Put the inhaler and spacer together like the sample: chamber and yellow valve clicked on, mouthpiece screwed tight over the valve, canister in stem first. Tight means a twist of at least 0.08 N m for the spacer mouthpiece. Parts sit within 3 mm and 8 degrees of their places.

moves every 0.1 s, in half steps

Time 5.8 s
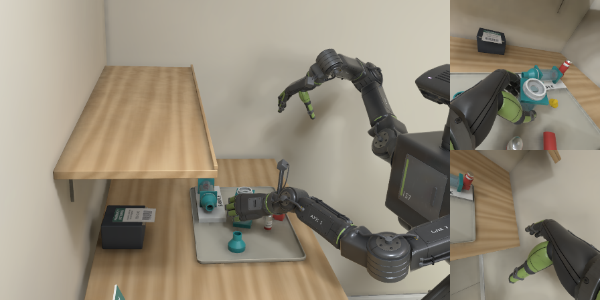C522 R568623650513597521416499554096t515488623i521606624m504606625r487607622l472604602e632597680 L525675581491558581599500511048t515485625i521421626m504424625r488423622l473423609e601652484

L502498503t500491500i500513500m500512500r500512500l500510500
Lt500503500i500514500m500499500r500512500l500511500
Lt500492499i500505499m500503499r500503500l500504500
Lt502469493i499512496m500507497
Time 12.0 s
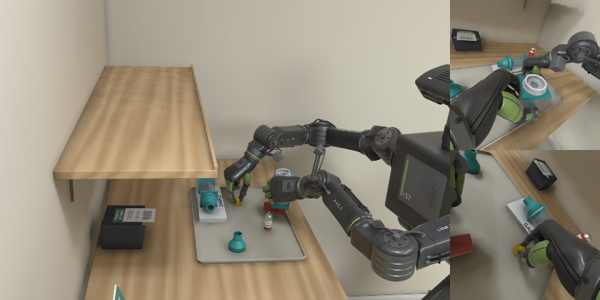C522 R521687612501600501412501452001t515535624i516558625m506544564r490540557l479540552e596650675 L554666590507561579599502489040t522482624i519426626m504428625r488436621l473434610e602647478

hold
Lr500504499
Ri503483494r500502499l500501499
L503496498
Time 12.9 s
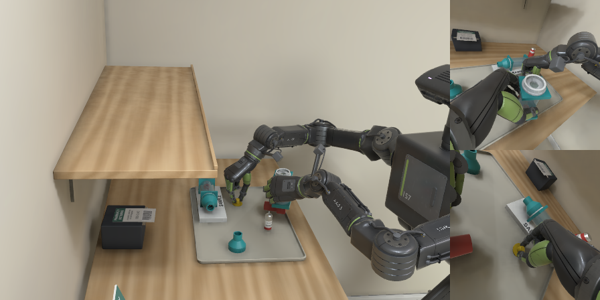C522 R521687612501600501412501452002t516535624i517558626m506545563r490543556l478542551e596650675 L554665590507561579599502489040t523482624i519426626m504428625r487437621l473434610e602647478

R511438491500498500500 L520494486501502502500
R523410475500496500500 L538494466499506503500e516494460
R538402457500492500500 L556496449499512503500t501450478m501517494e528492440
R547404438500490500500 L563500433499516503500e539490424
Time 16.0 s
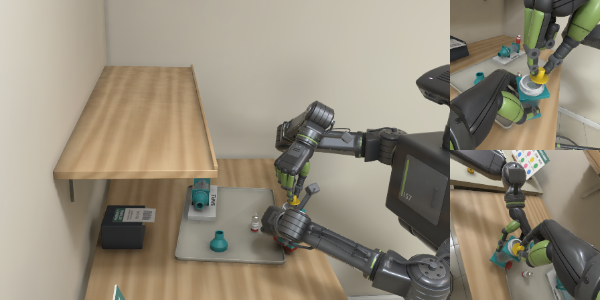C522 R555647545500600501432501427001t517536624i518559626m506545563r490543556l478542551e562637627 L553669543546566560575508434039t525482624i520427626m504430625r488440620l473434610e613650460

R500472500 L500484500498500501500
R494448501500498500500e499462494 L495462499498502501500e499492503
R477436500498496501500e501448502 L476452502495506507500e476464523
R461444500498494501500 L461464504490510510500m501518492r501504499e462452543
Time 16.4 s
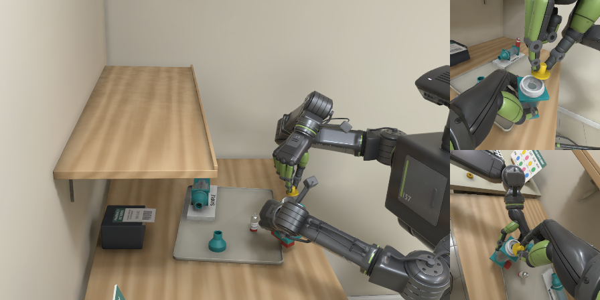C522 R552639545500600501433501426001t517536624i518559626m506545563r490543556l478542551e562631627 L551664543546567558573508433040t521482624i520426626m504428626r487439620l473434610e611647462

R452474500499494503500 L451488508489512513500
R453506499498494504500 L452518505489512513500
R463518500 L464532502492510509500t500451479
R479518500498496501500 L480534502494506506500
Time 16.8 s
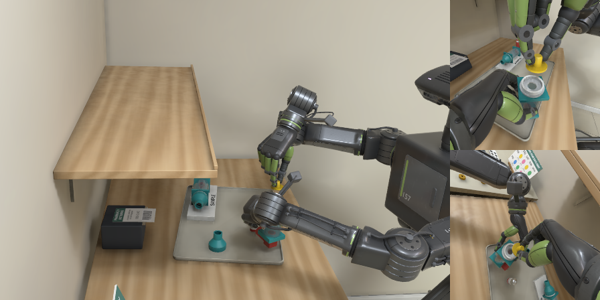C522 R542638545499600500435499424001t517536624i518559626m506545563r490543556l478542551e562631627 L541666543545575549567509426040t521482624i520426626m504428625r487439620l473434610e604642473

R494512497 L493528500
R501508497 L499518498
L501508497
hold
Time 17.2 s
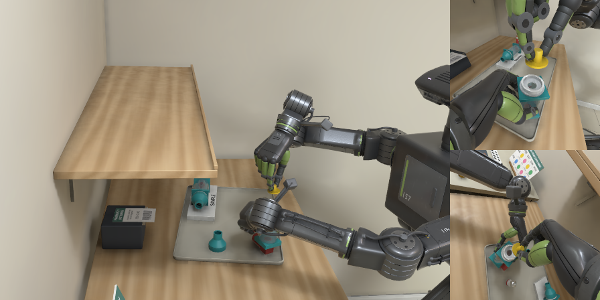C522 R541640544499600500437499423001t517536624i518559626m506545563r490543556l478542551e562632628 L539671543544576548566509425040t523482624i520426626m504429625r488439620l473434610e603644476

L503504501r500502500
hold
Rt504517494i501481492 Lt499450479
R502498499 Lr500500501
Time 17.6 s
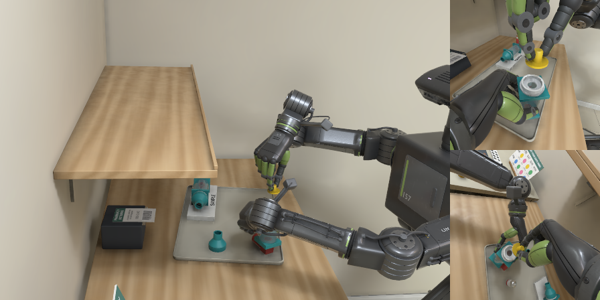C522 R541640544499600500437499423001t517535624i517558626m506545563r490543556l478542551e562632628 L539671543544576548566509425040t523482624i520426626m504429625r488440620l473434610e603644476

hold
R502498496t501518494i503483494 Lr500498501
Lr500496501
hold
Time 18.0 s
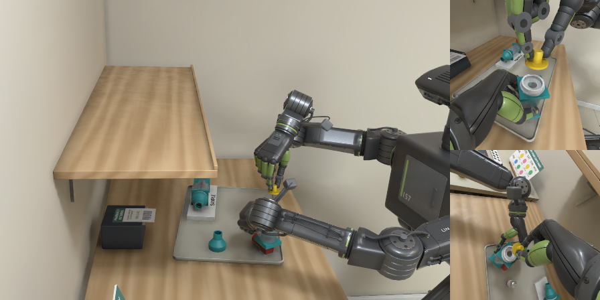C522 R541640544499600500437499423001t520536625i516559626m506545563r490543556l478542551e562632627 L539671543544576548566508425040t524482624i520426626m504429625r487438621l473434610e603644476

Rt498516494i503482493 Lr500499500
Lr500504499
L503502498501498502500t498473493i500516496m500509497r500502499
L503498498500496500500t499500500i500501500m500501500r500499500
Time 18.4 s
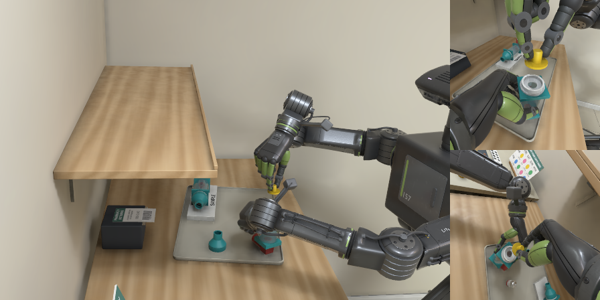C522 R541640544499600500437499423001t519536624i516559626m506545563r490543556l478542551e562632627 L539671544544576548566509425040t524482624i520426626m504429625r487438621l473434610e603644475

L503496498500496500500t500502500i500498500m500498500r500495501l500498500
Lt500504500i500496500m500496500r500493501l500495500
Rt498516494i504481492 L503498498500498500500t498509499i500490499m500490499r500483500l500484500
Lt494520499i500477499m500477500r500476500l499478499
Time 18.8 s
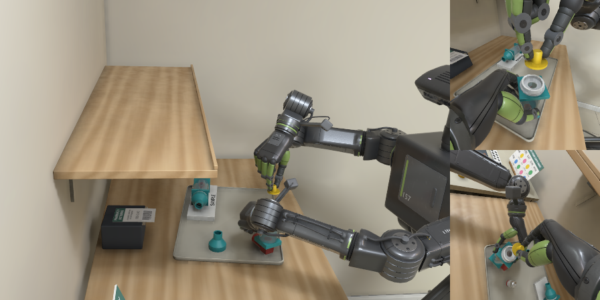C522 R541640544499600500437499423001t519536624i516558626m506545563r490543556l478542551e562632627 L539670543543576549568508427049t524487624i520421626m504424625r487430622l472428610e603645474

Lt493519500i501478500m500479500r500477501l499477497
Lt494511500i501486500r500481500l501486497
L503496501502494499500i501499500
Rt505518494 L504496500503482494500t498499500l501496499
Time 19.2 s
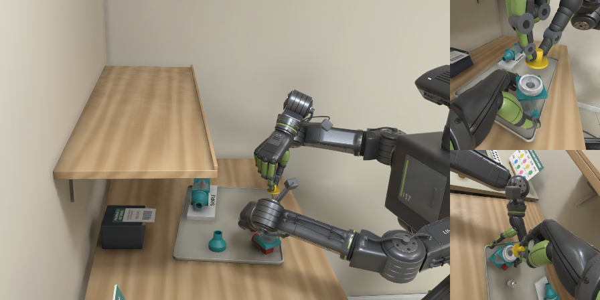C522 R541640544499600500437499423001t513535624i520557626m506545563r490543556l478542551e562632627 L539670543543575550569509428087t516504624i521401626m504403625r487404622l473405607e604645473

Rt506515495i499485494 L505496497507466489500t499499500l500497499
Rt506510497i498490496 L507496496512454484500e535508440
Rt505508498i498492497 L507496496514448485500e538502438
Rt504509498 L508494498514446488500e541492439
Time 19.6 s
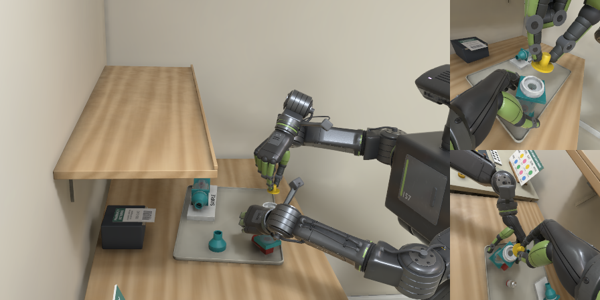C522 R541640544499600500437499423002t517534625i516558625m506545563r490543556l478542551e562632628 L539669544532567567588505453085t516504624i521403626m504403625r487403622l473403606e611646462

R503498501i501492498l500500501 L508494498512450489500e535482449
L507494500511456491500e528470461
L505494501510466494500
L505496501509474495500
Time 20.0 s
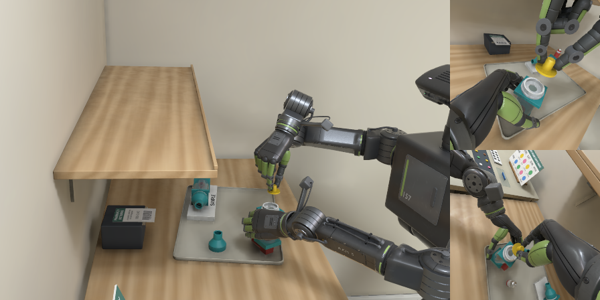C522 R541640544499600500437499423002t518535625i516559626m506545563r490543556l478542551e562632628 L540669544514560578598501481085t516504624i521403626m504403625r487403622l473403606e617641453

Rt499508498m500500501 L503496501505482497500
hold
L503498501
hold
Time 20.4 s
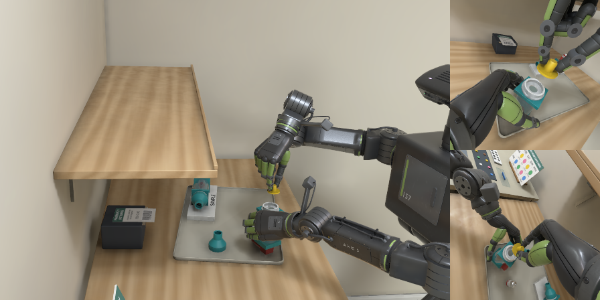C522 R541640544499600500437499423002t517534625i516559626m506545564r490543556l478542551e562632628 L540668544507558581600500492085t516504624i521403626m504403625r487403622l473403606e618637452

hold
hold
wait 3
R522484510501514502500 Lt499487500i500511500m500512500r500511500l500510503
R541474518501532502500 L501498502498500501500
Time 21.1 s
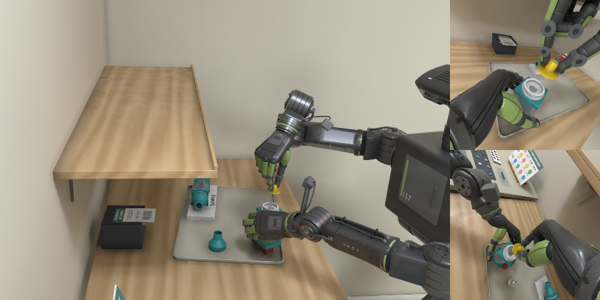C522 R542639545498600500434499425002t517534625i516559626m506545564r490543556l478542551e562631628 L540668544507558581600500491081t515502624i521405626m504405625r487405622l473405607e618637452

R540486516501554502500 Lt500488500i500510500m500512500r500511500l500509502
R520508507500570500500t499510497i502489496e503448489 Lt500489500i500510500m500512500r500511500l500513501
R492530493500564500500t499512496i502487495m500500499l501500500e505444488 Lt500489500i500511500m500512500r500512500l500513500
R469542486500548500500t499514495i502485494e504460486 Lt500489500i500511500m500512500r500512500l500512500
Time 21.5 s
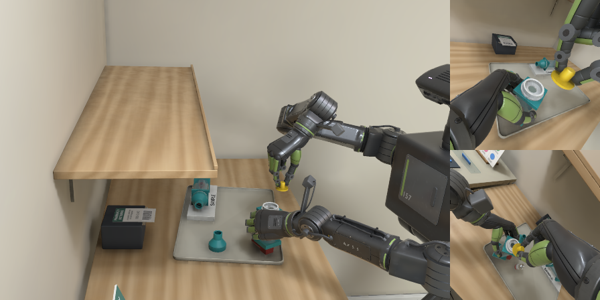C522 R546640547497600501408498460002t516534625i516558626m506545564r490543556l478542551e563622626 L540668544507558581600500491050t515486624i521420626m504422625r487420622l473421609e618637452

R467542487502532499500t500515495e499486482 Lt500491500i500513500m500512500r500512500l500511500
R476530491501518502500t501516494i503485494 L502498499t500503500i500513500m500500499r500513500l500510500
R490514494501508502500t502517494i503484494 Lt500492499i500505499m500503499r500504500l500502500
Lt502469492i499511496m500506497r500502499
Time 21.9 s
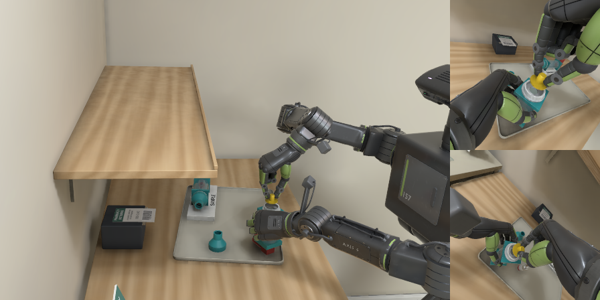C522 R541647544498600502403498475002t515535625i516558625m506545563r490543556l478542551e562620623 L540668544507558581600500491044t515488625i521430627m504427626r487432623l472433609e618637452

Lt505449481i499518493m501512496r500497500
R503498501 Lt505448478i499524492m501513496r501503499
Lt504450478i499529490m501518494r501508498l500502500
Lt504452479m501520494r501510497
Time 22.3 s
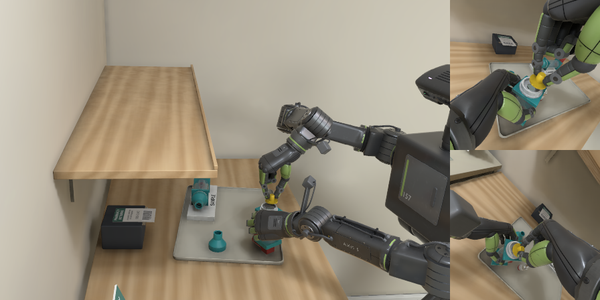C522 R541647544498600503403498476002t515535624i516558626m506545563r490543556l478542551e562620623 L540668544507558581600500491040t517481624i521426626m504425625r487429622l472430609e618637452

R496502498502500496500 Lr501509497
R491508492506500490500 Ll500501500
R492510491506500490500
R498508497 Lt501451478m500518494r501506498
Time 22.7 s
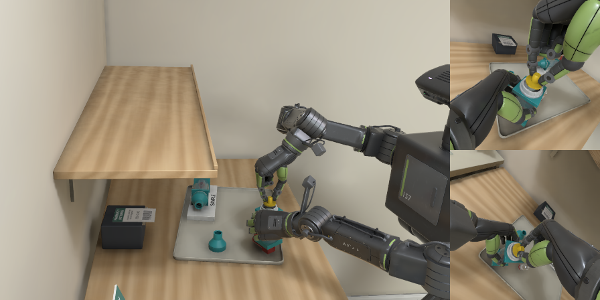C522 R539649543503600506403504476002t515535624i516558626m506545563r490543556l478542551e562620621 L540668544507558581600500491040t518482624i520427625m504426625r487431621l472432609e618637452

R503508501
R503508501
R503506501
hold
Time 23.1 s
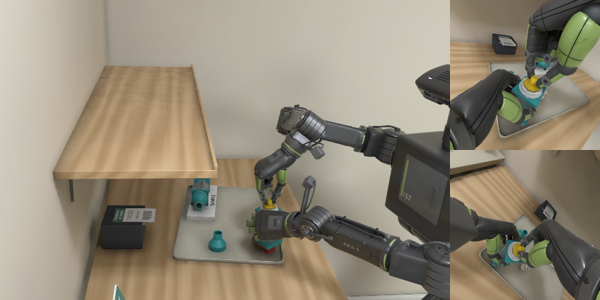C522 R539651543503600506403504476001t515535624i516558626m506545563r490543556l478542551e562621621 L540668544507558581600500491040t517481624i520427625m503426625r487430621l472432609e618637452

hold
R503510501t503518494i503482493
R504522502
R504528502t502517494l500500499 Lt500451478
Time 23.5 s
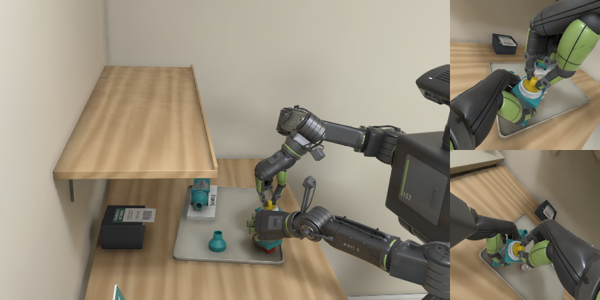C522 R539652543502600505403503476001t515535624i518558625m506545563r490543556l478542551e562622621 L540668544507558581600500492040t517482624i520427625m503426625r487430621l472432609e618637452

R505534501t502517494
R504536500
R504542500
R502538499
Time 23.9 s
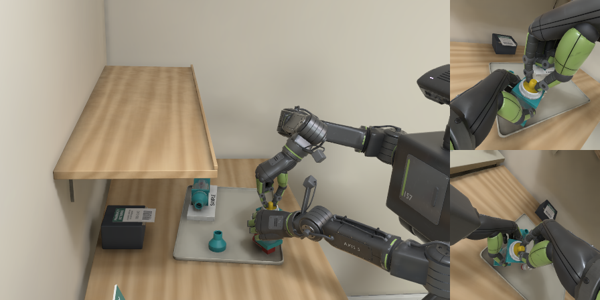C522 R540653543502600504403503476001t514535624i518557625m506545563r490543556l478542551e561623622 L540668544507558581600500492040t516482624i520427625m503426625r487430621l472432609e618637452

R500536500
R500524500
R499510498
R499500498
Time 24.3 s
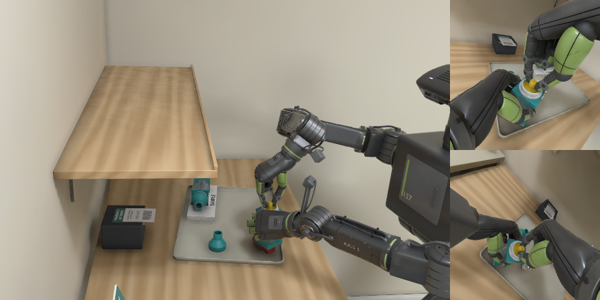C522 R539653543503600505403504476001t515535624i518557625m506545563r490543556l478542551e561623621 L540668544507558581600500492040t516482624i520427625m503426625r487430621l472432609e618637452

R502492499500498500500
R504492500 Lt501451478m502518494r500505499
Rt501518494
hold
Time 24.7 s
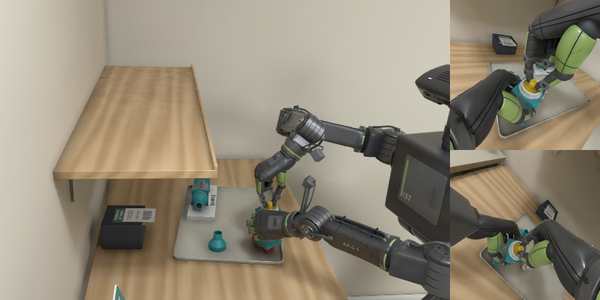C522 R539653543503600505403504476001t515535624i518557626m506545563r490543556l478542551e562622621 L540668544507558581600500492040t515482624i520427625m504426625r487430622l472432609e618637452

R502494499
hold
Rt501514495i501487495
R503492501t500505499i500496499
R503486501t500499500i500501500 L503498501
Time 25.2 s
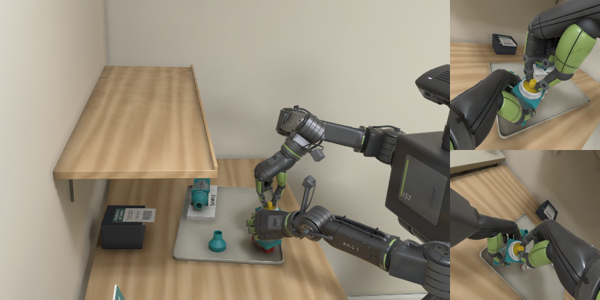C522 R539652543503600505403504475002t515534625i517558626m506545563r490543556l478542551e562622621 L540668544507558581600500492040t515482624i520427625m504426625r487430622l472432609e618637452

R502466503498498501500t500497500i500503500 L504500502498500501500
R495450507498496501500t500495500i500505500 L505500504497500502500
R470464520498484501500t500484500i499516500m500499505r500498504l500498504 L506500506495500503500
R444492530496470500500m500499506r500499504l500499503 L506502506495500503500
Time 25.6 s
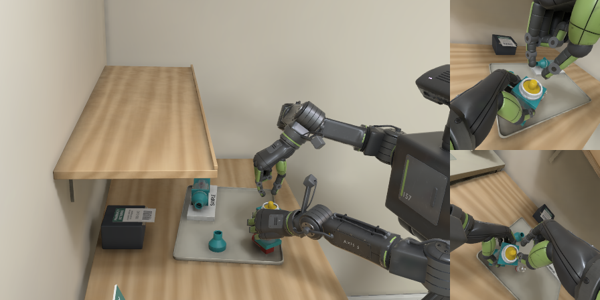C522 R537645545502600504405503470011t515529625i517564626m506545564r490542556l478542551e562619623 L540668544506560580600501492040t514482624i520427625m504426625r487429622l472432609e618635452

R426534527496468500500i498511500m500500506r500498507l501498506 L503502505495500503500
R419568517496470500500m500500506l501499502 L503502505495500503500
R419582503497472502500t500499500m500499505r500500504l501498503
R424578496497476502500m500499504r500500502l501499503
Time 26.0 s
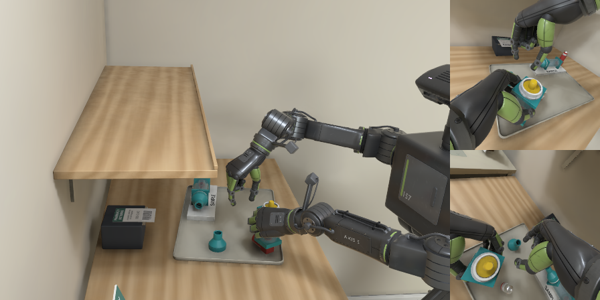C522 R520657548502600502414502449026t515518625i515575626m506544572r490541563l479539556e563629630 L541668545505563578600503491040t515482624i520427625m504426625r487429622l472432609e618633452

R435568491498482501500r500500502
R447560489498486501500m500500501r500500502
R463548489499492503500r500500502l500500501 L503502501
R479536491499496503500
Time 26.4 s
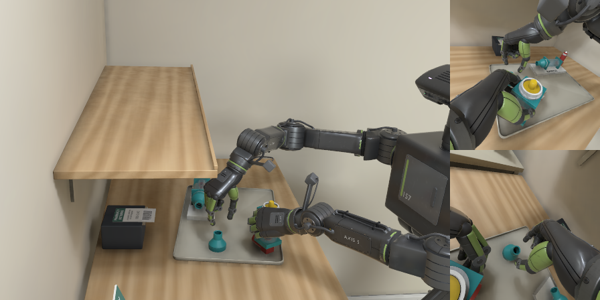C522 R508669547502600501420502440026t515518625i515575626m506543574r490541565l479539559e562636627 L541668545505563578600503491040t515482624i520427625m504426625r487429622l472432609e618633452

R491518496
R499506498
hold
hold
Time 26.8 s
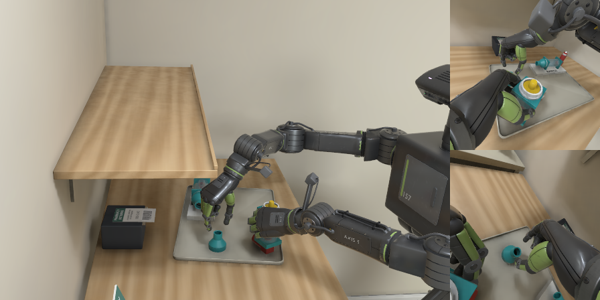C522 R506673546501600501420501439026t515518625i515575626m506543574r490541566l479539559e562637626 L541668545505563578600503491040t515482624i520427625m504426625r487429622l472432609e618633452

R503510501t500506500i500494500
R504522502498498501500
R504528502i500493500
R504526502t500505500i500493500
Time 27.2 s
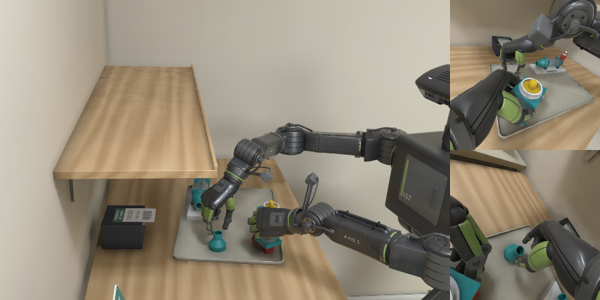C522 R506677546500600500421500439018t515523625i515569626m506543574r490541566l479539559e562639628 L541668545505563578600503491040t515482624i520427625m504426625r487429622l472432609e618633452

R504522502501500502500t500505500i500493500
R503516501t500505500i500493500
R502506499t499505500i500493500
Rt500506498i501492497
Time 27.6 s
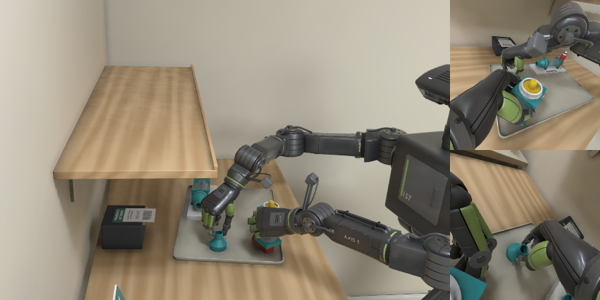C522 R507681546499600500421500439011t515527625i515563626m506543574r490541566l479539559e562641628 L541668545505563578600503491040t515481624i520427625m504426625r487429622l472432609e618633452

Rt501519494i503480492m500500498r500500497l500501498
Rt504531488i506470486m500500497l501500497
R502494499t504534486i506469485r500500497
R504468500t504534486i506469485m500500497r500500497l501501497
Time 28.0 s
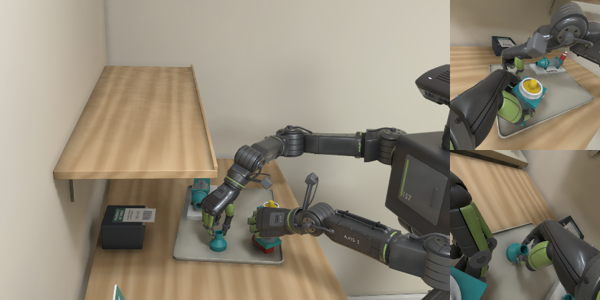C522 R507681546500600500421500439009t515528624i515561625m507544571r490541563l479539557e562641628 L541668545505563578600503491040t515482624i520427625m504426625r487429622l472432609e618633452

R510436501498496501500m500500497r500500497l501501498
R523408500498490501500m500500497l500500498
R538394501499486498500i506468484m500500497r500500497l500500498
R556390500499478498500
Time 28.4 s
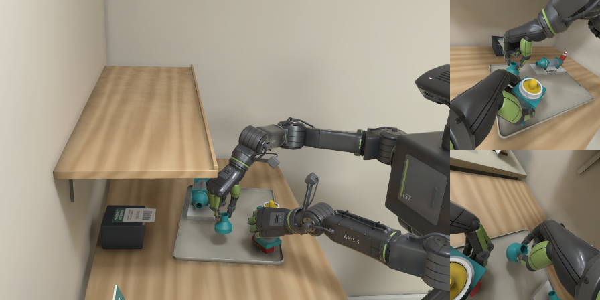C522 R511664546500600499425499434009t515529624i516561625m507544568r490540560l479539554e562634629 L541668545505563578600503491040t515481624i520427625m504426625r487429622l472432609e618633452

R572396500500470500500m500500497r500501497l500501498
R585408499500464500500
R592420495499460498500m500500497r500501498
R590440492499462498500l500501499
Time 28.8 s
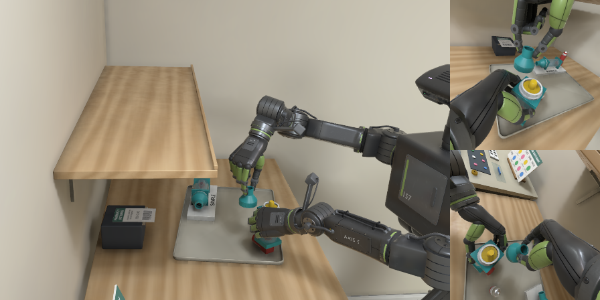C522 R528644546500600499444499417009t515529624i516561625m507544565r490541558l479540552e564626633 L541668545505563578600503491040t515481624i520427625m504426625r487429622l472432609e618633452

R580460491499466498500 Li500528491m501520493r501507498
R558490492501474497500m500501498r499501499
R535512493501484497500
R519514496499492498500
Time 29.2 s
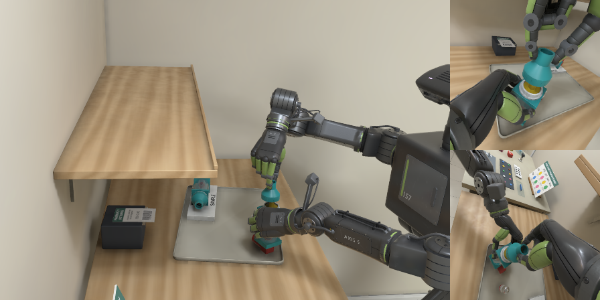C522 R540640545501600499460499408009t515529624i516561625m507544563r490542557l478541551e564626634 L541668545505563578600503491040t515482624i522428625m504426625r487429622l472432609e618633452

R506504499
hold
hold
R503506498
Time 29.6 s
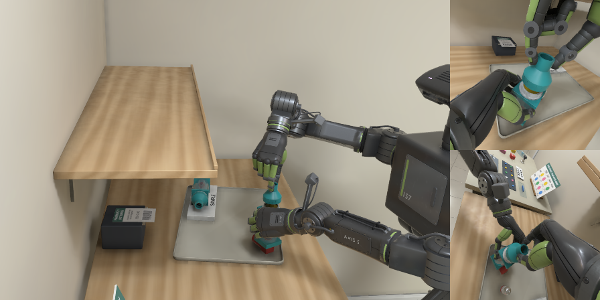C522 R541641544501600498462499408009t515529624i516561625m507545562r490542557l478541551e564626634 L541668545505563578600503491040t515482624i522428625m504426625r487429621l472432609e618633452

R503514498499500503500
R502516499
R500514500
R502512499
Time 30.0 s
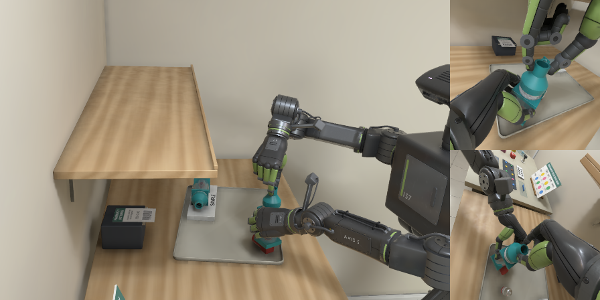C522 R541644544500600498462498408009t515529624i516561625m507545562r490542557l478541551e564628635 L541668545505563578600503491040t515482624i522428625m504426625r487429621l472432609e618633452

R502508499500504500500
R502504499500520500500
R501500502500536500500
R501500502500556500500
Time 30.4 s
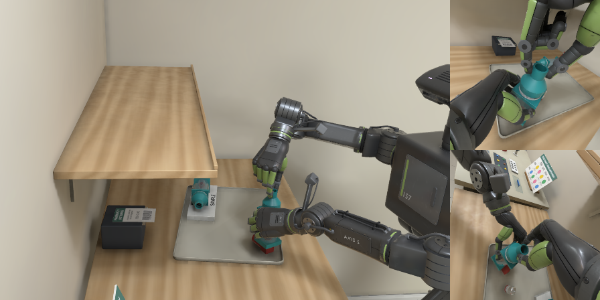C522 R541646544500600498450498414009t515529624i516561625m507545562r490542557l478541551e564628635 L541668545505563578600503491040t515482624i522428626m504426625r487429622l472432609e618633452

R501500502501574502500
R502500499501590502500
R502502499500604500500
R502502499500610500500e493450428
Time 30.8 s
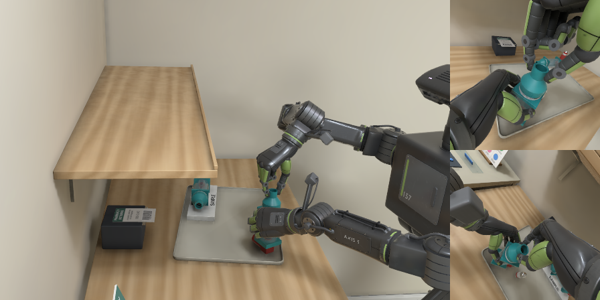C522 R541646544498600498408498461009t515529624i516561625m507545562r490542557l478541551e563621628 L541668545505563578600503491040t515482624i522428626m504426625r487429622l472432609e617633452

R502502499500610500500e505420421 L502502499
R503502501500612500500t506533486i506469485r500501499l500501499e521398416
R503502501500612500500e533396409
R501502502500612500500e542410404
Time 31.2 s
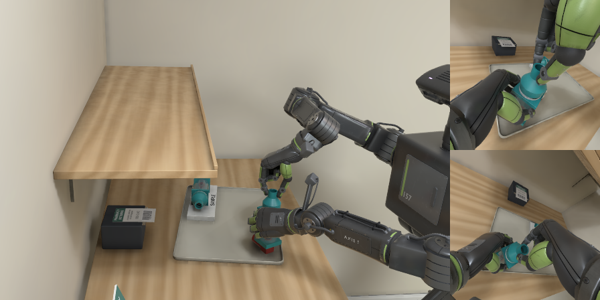C522 R541646544497600499405498531009t515529624i516561625m507545562r490543556l478542551e567602611 L541668545505563578600503491040t515482624i522428626m504426625r487429622l472432609e617633452

R501500502500612500500e548424400
R502500503500610500500e550444399
R501500502498608501500e537476409
R502498499498590501500e523500429
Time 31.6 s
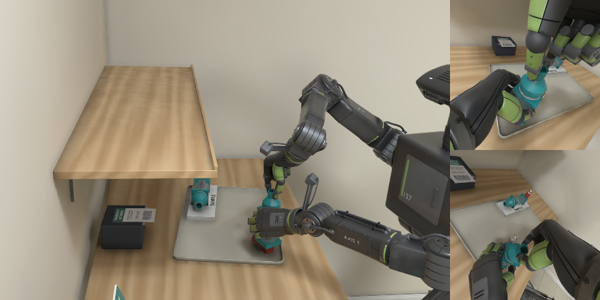C522 R541646545497600502467497594009t516529624i515561625m507545562r490543556l478542550e576590591 L541668545505562578600503491040t515481624i522427626m504426625r487429622l472432609e617633452

R502498499498566501500e517502446 Lt503451479r501506499
R501498502497536499500
hold
hold
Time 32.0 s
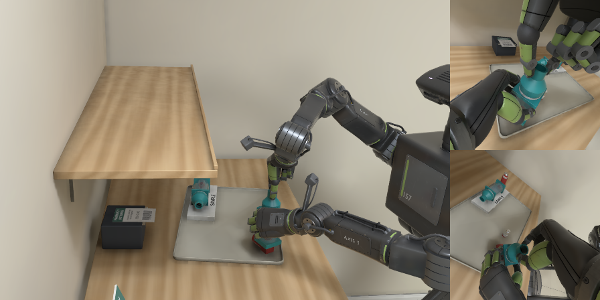C522 R541646545498600502498498600009t516529624i515561625m507545562r490543556l478542550e579590584 L541668545505562578600503491040t515481624i522427626m504426625r488429622l472432609e617633452

R501498502500500500500
hold
hold
hold
hold
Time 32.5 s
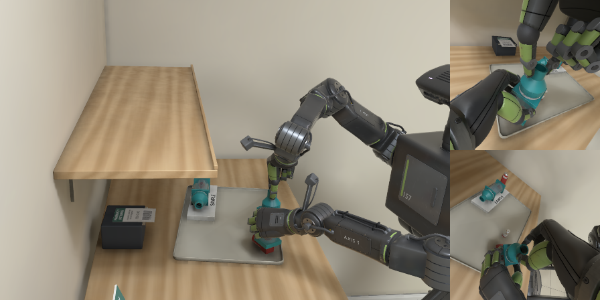C522 R541646545498600502498498600009t516529624i515561625m507545562r490543556l478542550e579590584 L541668545505563578600503491040t515481624i522427626m504426625r488429622l472432609e617633452

R502500499499498498500t502518495i503483494
R502500499497496495500t500499500i500499500
R502500499498494497500t500498500i500502500
R500500500497490499500t500496500i500504500e504494502
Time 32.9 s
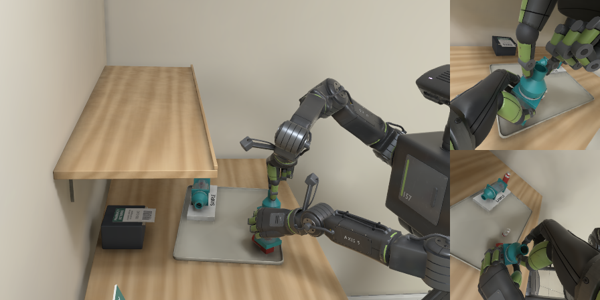C522 R541646544500600501496499600012t516527624i515563626m507545562r490543556l478542550e578590584 L541668545505563578600503491040t515482624i522428626m504426625r488429622l472432609e618633452

R500498500498468501500t500491500i500510500m500500502r500499502l500499501
R501498502500444500500t500493500i500510499m500499507r501497503l501497503
R504498502502422499500m500499509r500499505l500498504
R504498502500410500500t499500500i500502500m500499508r500499503l501498506
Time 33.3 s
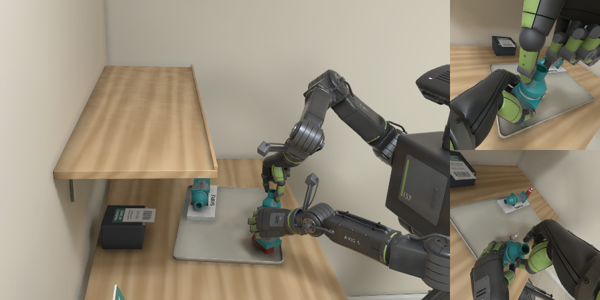C522 R541646544500600501451499587024t516520624i515574625m507544570r490541560l478540554e580586591 L541668545505563578600503491040t515482624i522428626m504426625r488429622l472432609e618633452

R503498501500404500500m499500505r499501505e503474572
R503498501500402500500m499500503r500499505l501500504
R503498501500402500500i500499500r500499505
R504498502500404500500l500500502
